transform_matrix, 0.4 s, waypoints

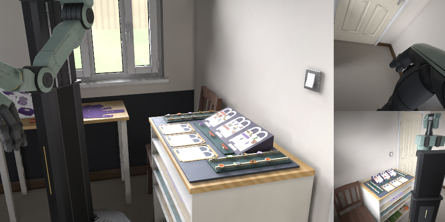R 360 -618 312, 0 0 -100, 100 0 0, 115, tips 19 -13 148, 27 125 149, 5 126 150, -16 126 145. Base. Camera 1119 -1077 619, -46 84 -30, 88 48 -2
matrix: 0.000 1.000 0.002 0.360 1.000 0.000 0.002 -0.618 0.002 0.002 -1.000 0.312; gripper: 0.115; thumb: 0.019 -0.013 0.148; index: 0.027 0.125 0.149; middle: 0.005 0.126 0.150; ring: -0.016 0.126 0.145
base: 0.000 0.000 0.000

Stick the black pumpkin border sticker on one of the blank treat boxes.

matrix: 0.000 1.000 0.000 0.362 1.000 0.000 0.000 -0.617 0.000 0.000 -1.000 0.312
base: 0.012 0.000 0.060
